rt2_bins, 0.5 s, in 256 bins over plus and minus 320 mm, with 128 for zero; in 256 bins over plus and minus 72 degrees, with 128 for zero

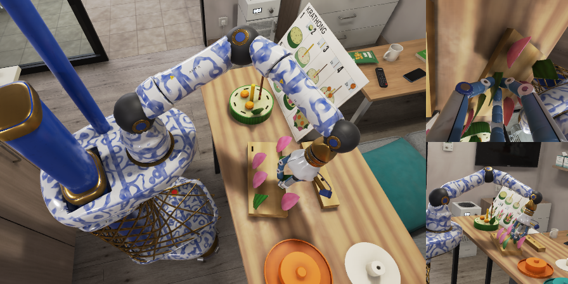R 372 -312 66, -29 17 -94, -80 49 33, 9, tips 0 -13 148, 8 6 148, -12 7 147. Base. Camera 55 -512 795, 23 49 -84, 88 -48 -4

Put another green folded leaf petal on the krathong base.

0 128 128 128 128 128 128 255 128 133 125 123 125 124 133 124 125 128 128 128
